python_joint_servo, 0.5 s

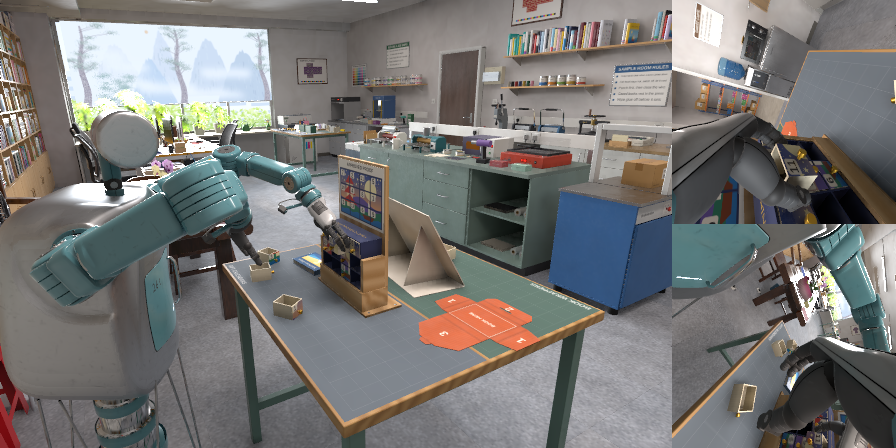R joints 129 23 -105 124 95 -32 -13, 359 59 229, 40 15 -91, -35 94 0, 68, tips 15 5 125, 21 88 125, 4 88 126. L joints 121 47 -114 98 97 -36 -30, 600 188 199, 43 13 -89, -32 95 -1, 68, tips 15 -5 125, 21 -88 125, 4 -88 125. Torso joints 282. Base. Camera 436 -971 628, 13 94 -30, 99 -15 -3
right.servo_j([2.248, 0.406, -1.828, 2.171, 1.662, -0.555, -0.229])
right.gripper.move(0.068)
right.move_thumb(0.015, 0.005, 0.125)
right.move_index(0.021, 0.088, 0.125)
right.move_middle(0.004, 0.088, 0.126)
left.servo_j([2.110, 0.828, -1.996, 1.710, 1.694, -0.624, -0.524])
left.gripper.move(0.068)
left.move_thumb(0.015, -0.005, 0.125)
left.move_index(0.021, -0.088, 0.125)
left.move_middle(0.004, -0.088, 0.125)
torso.move(0.282)
base.move(0.000, 0.000, 0.000)

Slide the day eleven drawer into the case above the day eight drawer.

right.servo_j([2.242, 0.406, -1.833, 2.170, 1.657, -0.551, -0.230])
right.move_thumb(0.015, 0.004, 0.125)
left.servo_j([2.182, 0.917, -2.035, 1.866, 1.635, -0.661, -0.406])
left.gripper.move(0.069)
torso.move(0.284)
